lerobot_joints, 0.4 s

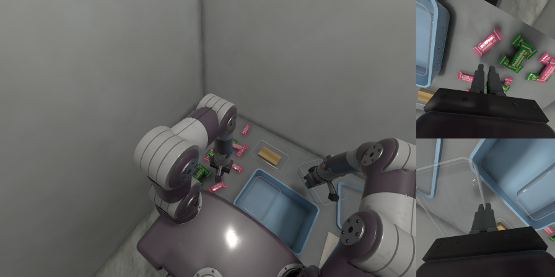R joints -3 43 27 87 -13 18 -36, 484 -180 167, 8 -6 -99, -77 63 -10, 2. L joints 1 6 84 82 0 8 11, 312 192 131, 0 0 -100, -21 98 0, 12. Torso joints 820. Base. Camera 1 42 934, 45 33 -83, 58 -81 0
{"right_j1.pos": -3.1, "right_j2.pos": 43.3, "right_j3.pos": 27.5, "right_j4.pos": 87.3, "right_j5.pos": -12.5, "right_j6.pos": 17.5, "right_j7.pos": -36.1, "right_grip.pos": 2, "left_j1.pos": 0.7, "left_j2.pos": 5.8, "left_j3.pos": 83.8, "left_j4.pos": 82.0, "left_j5.pos": 0.4, "left_j6.pos": 8.0, "left_j7.pos": 10.8, "left_grip.pos": 13, "t1.pos": 819.8, "forward.pos": 0.0, "left.pos": 0.0, "turn_left.pos": 0.0}

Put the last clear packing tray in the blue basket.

{"right_j1.pos": -9.9, "right_j2.pos": 32.1, "right_j3.pos": 40.3, "right_j4.pos": 92.9, "right_j5.pos": -24.4, "right_j6.pos": 14.8, "right_j7.pos": 8.9, "right_grip.pos": 5, "left_j1.pos": 0.7, "left_j2.pos": 5.8, "left_j3.pos": 83.8, "left_j4.pos": 82.1, "left_j5.pos": 0.5, "left_j6.pos": 8.0, "left_j7.pos": 10.8, "left_grip.pos": 13, "t1.pos": 819.8, "forward.pos": -0.1, "left.pos": -0.2, "turn_left.pos": 0.0}
